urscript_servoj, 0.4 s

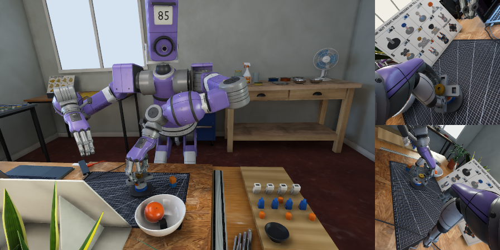R joints 41 61 6 129 81 -83 -8, 416 -258 171, 0 -1 -100, 70 71 -1, 96, tips 15 -12 123, 21 106 124, 4 106 125, -13 107 122. L joints 121 27 -106 118 44 -63 78, 471 -36 89, -1 -1 -100, -88 47 0, 39, tips 15 -20 124, 23 -74 126, 6 -74 125, -10 -40 66. Torso joints 358. Base. Camera 1081 223 479, -94 -11 -32, -11 99 -4
servoj([0.7147, 1.0709, 0.1005, 2.2458, 1.4208, -1.4514, -0.1459]) # right
rq_move(0) # right
set_thumb([0.015, -0.012, 0.123]) # right
set_index([0.021, 0.106, 0.124]) # right
set_middle([0.004, 0.106, 0.125]) # right
set_ring([-0.013, 0.107, 0.122]) # right
servoj([2.1067, 0.4630, -1.8546, 2.0540, 0.7754, -1.0927, 1.3701]) # left
rq_move(151) # left
set_thumb([0.015, -0.020, 0.124]) # left
set_index([0.023, -0.074, 0.126]) # left
set_middle([0.006, -0.074, 0.125]) # left
set_ring([-0.010, -0.040, 0.066]) # left
set_torso([0.358])
set_base([0.000, 0.000, 0.0000])

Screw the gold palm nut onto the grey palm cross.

servoj([0.7100, 1.0693, 0.1004, 2.2452, 1.4179, -1.4494, -0.1483]) # right
servoj([2.0082, 0.2174, -1.7503, 1.9298, 0.8316, -1.7190, 2.0604]) # left
rq_move(152) # left
set_thumb([0.015, -0.019, 0.124]) # left
set_ring([-0.010, -0.040, 0.065]) # left
set_torso([0.360])
